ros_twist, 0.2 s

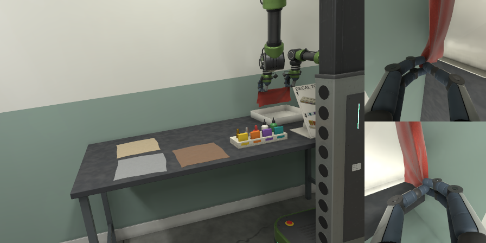R 598 -171 1006, 64 1 -77, 77 0 64, 0, tips 0 0 140, 12 3 143, -12 6 145. L 597 36 1007, 64 0 -77, -77 0 -64, 0, tips 0 4 141, 12 -8 145, -12 -1 142. Base. Camera -1137 957 1331, 95 -18 -25, -22 -97 -12

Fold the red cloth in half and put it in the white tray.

right_twist: {linear: {x: 0.029, y: 0.005, z: -0.030}, angular: {x: 0.00, y: 0.00, z: 0.00}}
right_gripper: {position: 0.000}
right_thumb: {thumb_x: 0.000, thumb_y: 0.000, thumb_z: 0.000}
right_index: {index_x: 0.000, index_y: 0.000, index_z: 0.000}
right_middle: {middle_x: 0.000, middle_y: 0.000, middle_z: 0.000}
left_twist: {linear: {x: 0.023, y: 0.002, z: -0.030}, angular: {x: 0.00, y: 0.00, z: 0.00}}
left_gripper: {position: 0.000}
left_thumb: {thumb_x: 0.000, thumb_y: 0.000, thumb_z: 0.000}
left_index: {index_x: 0.000, index_y: 0.000, index_z: 0.000}
left_middle: {middle_x: 0.000, middle_y: 0.000, middle_z: 0.000}
cmd_vel: {linear: {x: 0.000, y: 0.000}, angular: {z: 0.00}}
